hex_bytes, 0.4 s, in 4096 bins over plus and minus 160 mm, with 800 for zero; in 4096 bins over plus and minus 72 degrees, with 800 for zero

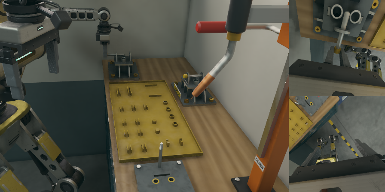R -204 258 499, 0 100 0, -27 0 -96, 110. L -184 552 1387, 0 100 0, 14 0 -99, 19. Base. Camera 653, 2 50 87, 100 -4 0

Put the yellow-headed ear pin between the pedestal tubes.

800800800800800800000884801802800800800FFF800800800
